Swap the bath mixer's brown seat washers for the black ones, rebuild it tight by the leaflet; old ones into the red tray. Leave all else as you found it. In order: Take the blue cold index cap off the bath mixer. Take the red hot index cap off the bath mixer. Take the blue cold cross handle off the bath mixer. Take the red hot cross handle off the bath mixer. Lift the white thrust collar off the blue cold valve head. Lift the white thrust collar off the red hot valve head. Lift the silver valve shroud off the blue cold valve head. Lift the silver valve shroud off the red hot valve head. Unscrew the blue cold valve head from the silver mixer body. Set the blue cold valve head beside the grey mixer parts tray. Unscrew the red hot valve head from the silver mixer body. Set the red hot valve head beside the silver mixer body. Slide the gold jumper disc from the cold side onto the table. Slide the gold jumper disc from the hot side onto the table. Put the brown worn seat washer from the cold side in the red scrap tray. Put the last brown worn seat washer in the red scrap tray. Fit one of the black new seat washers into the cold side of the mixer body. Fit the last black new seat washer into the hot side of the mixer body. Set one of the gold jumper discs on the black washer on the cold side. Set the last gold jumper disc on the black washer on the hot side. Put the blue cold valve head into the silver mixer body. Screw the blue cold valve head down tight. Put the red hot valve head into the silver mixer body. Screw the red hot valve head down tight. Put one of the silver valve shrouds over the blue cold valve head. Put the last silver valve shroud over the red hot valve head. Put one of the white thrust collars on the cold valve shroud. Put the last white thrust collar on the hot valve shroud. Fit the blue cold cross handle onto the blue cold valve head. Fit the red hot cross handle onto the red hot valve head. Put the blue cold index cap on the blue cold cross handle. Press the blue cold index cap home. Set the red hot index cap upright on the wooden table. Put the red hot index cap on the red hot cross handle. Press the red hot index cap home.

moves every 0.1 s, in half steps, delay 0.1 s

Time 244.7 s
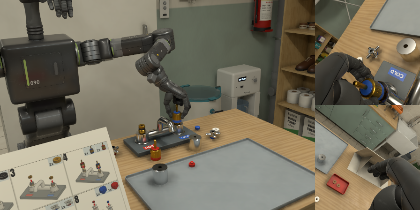C520 R429515500500600500547500411096t515488623i521606624m504606625r487607622l472604602e350508508 L514615536499600501401499514027t515474624i524431625m506433625r490459558l479460552e504556614

L493496500499610502500t503472490m500513495r500499499l500499499
L493496500499602502500r499499499
L494496498499596502500i498517495r499498499
L493498500499590502500
L493498500499584502500
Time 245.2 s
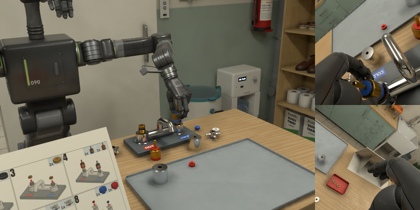C520 R429516500500600500546500411096t515488623i521606624m504606625r487607622l472604602e350508508 L514615536500600501452499588026t514473624i523432625m506432625r490457556l478459551e501563635

L493498500499584502500
L493498500501584503500
L493496500501584503500e511488469
L493496500501588503500
L493496500501594503500
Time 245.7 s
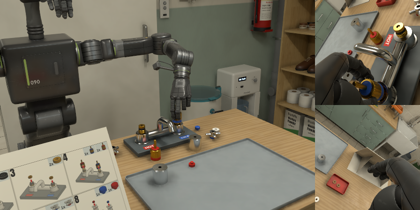C520 R429515500500600500546500411096t515488623i521606624m504606625r487607622l472604602e350508508 L514615536501600500524500597026t513474624i523432625m506432625r490457556l478459551e501563634

L493498500501600503500
L493498500502608501500
L492496502502588501500t503485496i499508498m500506498
L492496502501544503500t499500500i500500501m500500501
L492496502502486501500t499500500i500499500m500498500
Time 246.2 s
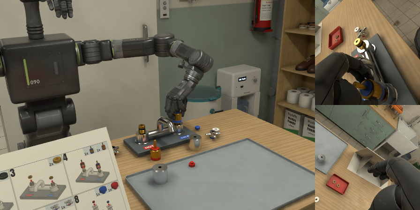C520 R429516499500600500546500411096t515488623i521606624m504606625r487607622l472604602e350507508 L514615536501600499587500550027t514475624i523432625m506433625r490457556l478459551e504561615

L493498503502432501500t499500500i500498500m500498500
L495498504502400501500t500500499i500497500m500497500
L496496502501394503500t502501500i500496500m500497500
L496496499500398500500t502504500m500495500r500502504l500500502
L496496499500406500500t502503500i500498500r500501503l500501503
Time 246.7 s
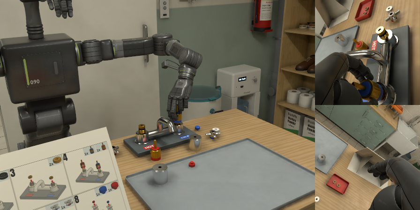C520 R429515500500600500546500411096t515488623i521606624m504606625r487607622l472604602e350507508 L514615536500600500538500592034t513478624i523428626m506429625r490457556l478459551e503563628

L496496499500412500500m500499500r500502507l501502506
L498496499500416500500t501500500r500500504
L498498499500416500500r500500504l500500503
L497498501498414499500r500500502l500500502
Re502500504 L497498501500410500500r500500502e506486476
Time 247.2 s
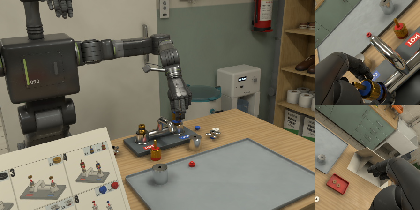C520 R429515500500600500546500411096t515488623i521606624m504606625r487607622l472604602e350507508 L513615536499600501463499593038t515480624i523427626m506427625r490459563l478460557e500564637

L498496499500404500500
L499496497501398498500r500501501l501500501
L498500499501392498500r500501501
Re505500503 L498498499503386499500e511468395
L498498499503386499500
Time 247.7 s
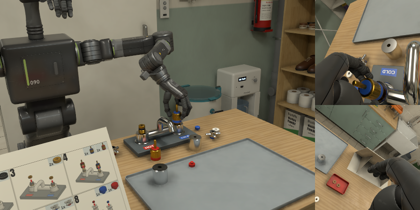C520 R429515500500600500546500411096t515488623i521606624m504606625r487607622l472604602e350507508 L513615536499600499404500529038t515480624i523427626m506427625r490460566l479461559e503560624

L500496500503386499500t500495500i500506500m500505500
L496498502503384499500t500490500i500512500m500511500e491486396
L496498502503408499500t500489500i500512500m500512500e489482419
L494498501504446501500t500498500i500503499m500501499
Re501500503 L493498503503504502500t502489497i498507497m500505497r500500499l500500499e498488499
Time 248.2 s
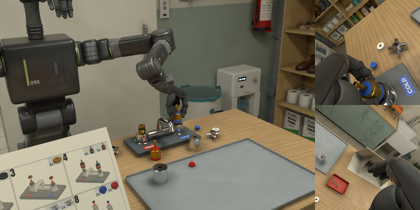C520 R429516499500600500547500411096t515488623i521606624m504606625r487607622l472604602e350507508 L514615536501600499418500443028t514476625i525433627m506433627r490460566l479461559e503554599

L493500503501564503500t503477493i498512496m500510495r500500497l500500497e506494549
L495498504499602502500t504470489i497518494m500515494
L496498502500616500500t502472489r500500497l501500497
L496498502500618500500t502471489i497520494m500516494r500500497
L496498499502618501500l501499498
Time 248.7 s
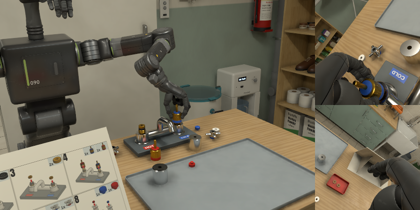C520 R429515500500600500547500411096t515488623i521606624m504606625r487607622l472604602e350507509 L514615536500600500400500506026t516473624i524432626m506432625r490460562l479461556e504555612

L496498499500614500500i497519494r500499497l500500498
L494498501499606502500
L494498501499600502500r500499497l500500498
L494498501499594502500
L494498501499588502500
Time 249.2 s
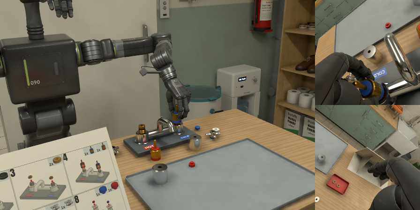C520 R429516500500600500546500411096t515488623i521606624m504606625r487607622l472604602e350507509 L514615536500600501446500584026t515473624i524433626m507432625r490459558l479460553e501563634

L494498501499584502500r500499499l500499499
L494498501499582502500
L494498501499584502500
Re505500503 L494498501499588502500m499516494r499499499l500499499e510484459
L494498501501594503500
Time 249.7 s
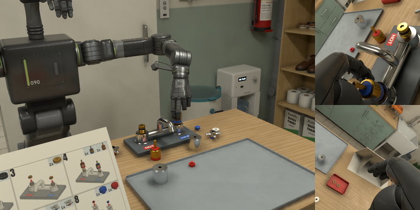C520 R429516500500600500546500411096t515488623i521606624m504606625r487607622l472604602e350507508 L514615536500600500518500598026t514474624i524433626m506432625r490458557l478459551e501564635

L494496501502598501500
L494498501500606500500
L493498500499600502500t503478493i498512496m500511496
L493496500499562502500t501493499i500503499m500503499
L494496501502510501500t500499500i500499500m500499500
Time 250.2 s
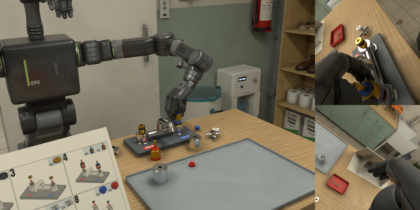C520 R429516499500600500546500411096t515488623i521606624m504606625r487607622l472604602e350507509 L514615536500600500586500551026t514475624i524434625m506434625r489457556l478458551e504560616

L496496502502450501500t500500499i500498500m500497500
L496498502500410500500t500500499i500497500m500497500
L496498502500394500500t501500500i500497500m500497500
L497496501500396500500t501504500i500494500m500495500r500501502l500501501
L498496499498402499500t501503500i500496500m501495500r500501504l500502504
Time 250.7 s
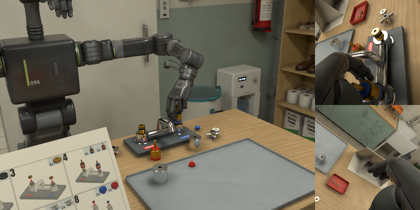C520 R429515500500600500547500411096t515488623i521606624m504606625r487607622l472604602e350507509 L513616537500600501545499589033t514478624i524430625m506429625r489457556l478458551e503562627

L499494497498410499500t501502500l501503504
L497496498498416499500m501500500r500501506l501501505
L497496498498416499500m500502500
L497496501498416499500r500501505l501500503
L498496499500412500500r500500502e505488484
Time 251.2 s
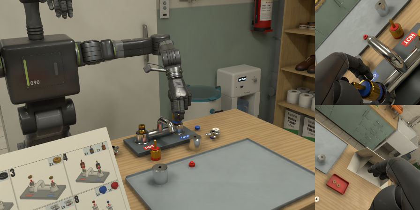C520 R429515500500600500546500411096t515488623i521606624m504606625r487607622l472604602e350507509 L513615536500600500469500595039t515480624i524427625m506426625r490459564l478461557e500564637

Re506502499 L498498499500406500500t500499500r500500502l500500502
Re507504500 L498498499500400500500e513472439
L498500499501392498500l500500501
L501494498501388498500
L498498499503386499500
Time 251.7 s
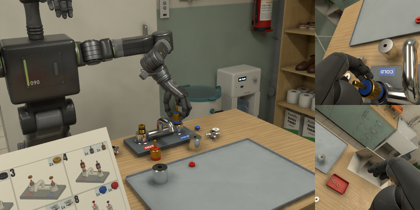C520 R429515500500600500546500411096t515488623i521606624m504606625r487607622l472604602e350508508 L513615536500600499407500537038t515480624i524427625m506427625r490459566l478461559e503559626

L499498502503384499500e499476389
L497498501503384499500
L497498501503396499500t500498500i500503500m500504500e490490410
L494498501503432502500t500492500i500509500m500509500
L496496502502470501500t500489500i500512500m500512500e496490473
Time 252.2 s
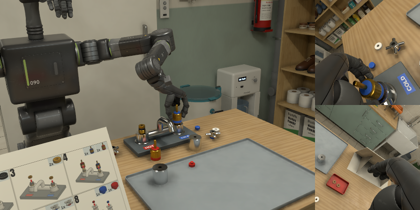C520 R429516499500600500546500411096t515488623i521606624m504606625r487607622l472604602e350508508 L514615536500600499417500445035t515478624i524428625m506429625r490459566l478461560e503555600

L496496502502492501500t500490501i499500500m500500499
Lt501495499i499504499m500504498r500500499
Lt502483494i498510496m499509495r500500497l501499498
Lt503473489i498518494m499516493
Lt503472489r500500497l501500497
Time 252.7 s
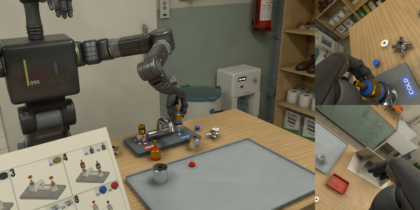C520 R429515500500600500546500411096t515488623i521606624m504606625r487607622l472604602e350508508 L513615536500600500421500439027t515474624i524431626m506432625r490459564l479460558e502554597

L497496501500528500500t503471489i497518495m500516494r500500497l501500498
L497496501500572500500l501500498
L497496501497604501500r500500497l500500498e510506590
L497496501497614501500l500500498
L496498499499616502500t503475492i498516496m499513496r500499497l500500498
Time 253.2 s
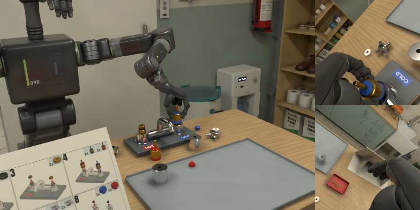C520 R429515500500600500547500411096t515488623i521606624m504606625r487607622l472604602e350508508 L514615536499600500400499498026t515473624i524432626m507433625r490460560l479460554e504555612

L496498499500618500500t503472490i498517495m499515495r500499497l500499498
L494498498498614499500t503471489i498518494l500499498
L493498500497604501500r500499498
L493498500499598502500l500499499
L493498500499592502500
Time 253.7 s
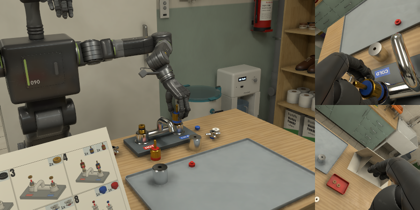C520 R429516500500600500546500411096t515488623i521606624m504606625r487607622l472604602e350508508 L514615536500600500435500576026t514473624i525432625m506433625r490458557l478459552e502562632

L493498500499586502500t505471489i497517495m500516494r500499499l500499499
L493498500501582503500
L493498500501582503500
Re507500504 L493498500501582503500e508488474
L493496500501586503500
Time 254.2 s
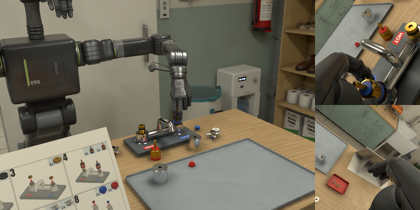C520 R429516500500600500546500411096t515488623i521606624m504606625r487607622l472604602e350508508 L514616536501600500505500600026t514474624i524432625m506433625r490457556l478458551e501564636

L493496500501592503500
L492498502502600504500
L492498502502608504500
L492496502501600503500t503480494i498511497m500509497
L492496502501558503500t501495499i500503499m500502499
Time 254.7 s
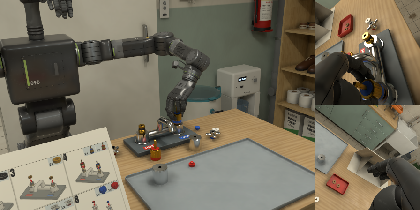C520 R429516499500600500546500411096t515488623i521606624m504606625r487607622l472604602e350508508 L514616536500600499578500562026t514475624i524433625m506434625r490457556l478458551e504561620

L493496503502504501500t500501500i500499500m500499500
L493498503503446499500i500498500m500498500
L495498504502408501500t500501500i500497500m500498500
L495496504501396503500i500497500m500497500
L496496502501398503500t501504500i500495500m500495500r500501502l500501501
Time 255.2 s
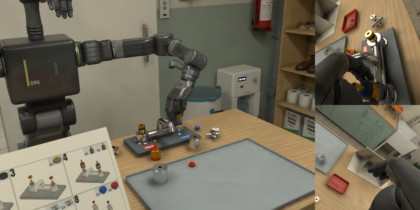C520 R429515500500600500547500411096t515488623i521606624m504606625r487607622l472604602e350508508 L514616536501600500559500581032t514478624i524430625m506430626r490457556l478458551e504562623

L496496499500404500500t501503500i500497500r500502506l501503503
L497498498500410500500t501502500r500501505l500501504
L496496499500414500500r500501503l501501503
L497498501500416500500r500500502l501501505
L497496501500416500500t500499500m500501500r500500502
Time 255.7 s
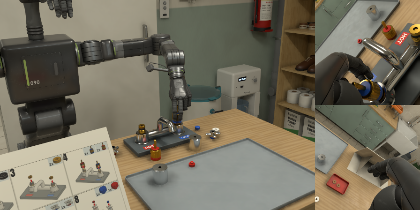C520 R429515500500600500546500411096t515488623i521606624m504606625r487607622l472604602e350508508 L513616536500600501481499598039t515480624i524427625m506426626r490459561l478460555e500564637

L498498499500412500500r500500502l500500504e508488481
L498498499500406500500r500500502
L498498499501400498500r500500502e516476439
L498500499501394498500r500500502
Re502500504 L499496497501388498500e511468400
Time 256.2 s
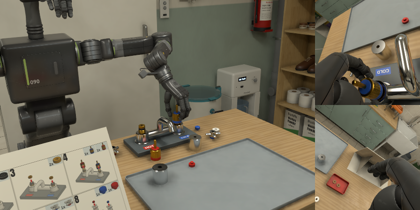C520 R429515500500600500546500411096t515488623i521606624m504606625r487607622l472604602e350507508 L513616536499600500415499553038t515480624i524427625m506427626r490459565l478461560e502561630

L500498500503384499500
L499496502503386499500t500496500i499504500m500505500e500476390
L496498502504386501500t500491500i499510500m500510500
L497498501503396499500t500488500i500512500m500512500e489484407
L494498501503434499500t500499500i500501500m500502499
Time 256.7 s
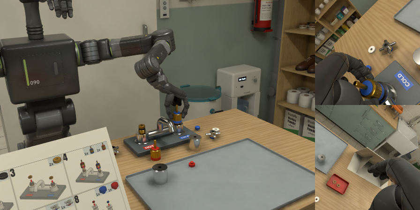C520 R429516500500600500546500411096t515488623i521606624m504606625r487607622l472604602e350507508 L514615536500600499410499457029t514475625i524431626m506431627r490459566l478461560e504556604

Re503500502 L494498501502484501500t502487496i499504498m499506496r500500499l500500498e495484482
L494500501503546502500t504475491i498510496m499511494r500500497l501500497
L496498502502592501500t504471489i498514495m499515493
L496496502499614502500t503473490i498515495m500514494r500500497l501499497
L497496501499618502500t503472490i497517495m500516494r500500497
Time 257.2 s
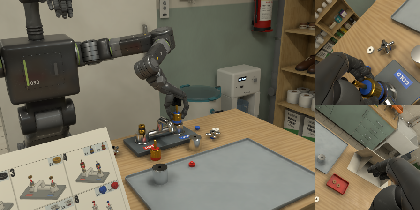C520 R429515500500600500547500411096t515488623i521606624m504606625r487607622l472604602e350508509 L513616536500600500402500480026t516472624i524431625m505432625r490459563l479461557e503554604

L497496501500616500500l500500498
L496496499498614499500t502472489r500500497l500500498
L496496499497606501500
L496496499499598502500r500499497l500499498
L496496499499592502500
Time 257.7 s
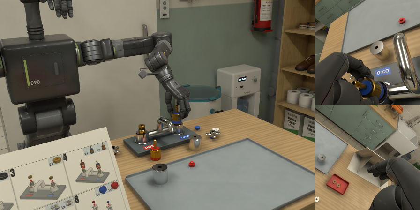C520 R429515500500600500546500411096t515488623i521606624m504606625r487607622l472604602e350508508 L514616536500600501429500571026t516472624i524431625m505432625r491459559l479460553e502561631

L494496498499588502500
L494496498499584502500r499499499l500499498
L494496498498584503500
L496496499498582503500e508490481
L494496498501586503500t503471489r500499499
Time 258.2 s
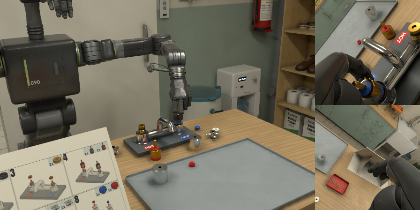C520 R429516500500600500546500411096t515488623i521606624m504606625r487607622l472604602e350508508 L514616536501600500499500600026t514473624i523432625m505433625r490458557l478458551e500564637

L494496498502590501500
L493496500501594503500
L493496500501604503500
L493496500501608503500t503474491i499513496m500513495e510488401
L493496500499576502500t501489498i499505499m500505499
